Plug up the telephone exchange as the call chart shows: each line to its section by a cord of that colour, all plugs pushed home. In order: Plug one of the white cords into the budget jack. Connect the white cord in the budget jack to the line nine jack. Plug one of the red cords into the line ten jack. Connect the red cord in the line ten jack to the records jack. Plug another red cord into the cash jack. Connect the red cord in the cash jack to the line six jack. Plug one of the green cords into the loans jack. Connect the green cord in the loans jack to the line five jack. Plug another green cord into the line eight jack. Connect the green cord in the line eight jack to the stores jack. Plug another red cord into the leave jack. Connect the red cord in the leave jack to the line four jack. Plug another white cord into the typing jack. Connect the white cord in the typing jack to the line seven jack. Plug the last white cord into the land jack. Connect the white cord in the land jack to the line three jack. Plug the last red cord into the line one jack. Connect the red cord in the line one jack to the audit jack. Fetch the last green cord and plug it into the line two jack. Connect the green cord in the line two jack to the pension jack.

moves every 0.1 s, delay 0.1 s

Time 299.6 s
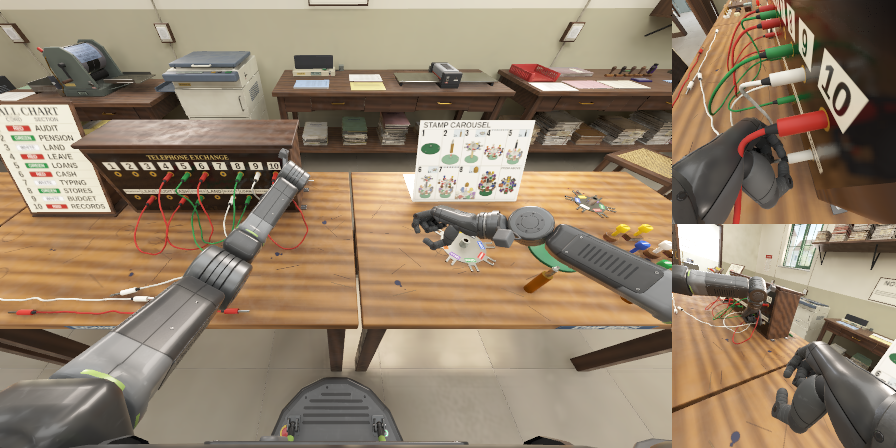C547 R552611347447585501445466576007t517531606i518563608m507544574r490541566l479539560e630570263 L447633399509588546597481517002t517465605i518441607m506456569r490460561l478461555e442593306 E500546

R494502497499501500500 L498490485t501505502i499496501m500501504
R491504495498501500500 L498488476500501500500t501503501m500500502r500500502l500500502
R489505494498501499500 L498489467500504500500i500501500m500499502r500500502
R487506494497502499500 L499489455500507500500r500500502l500500502e473528475
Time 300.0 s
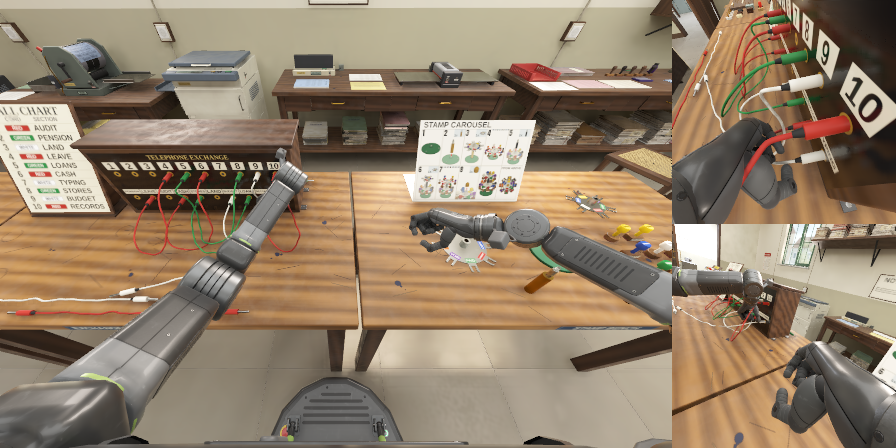C547 R549613346448585499446468578007t517531606i518563608m507544574r490541566l479539560e630570264 L447629390510588546597481515009t518470607i518436608m506457573r490460564l478461558e437600301 E500546

R485507494497502499500 L498488444499509500500t499499499r500500502e468529469
R485509493497502499500 L498488441499510500500l501500501e475529466
R485509493497503499500 L500489445500510500500e506537459
R485509493496503499500 L498490450500511500500t500499500e530541453
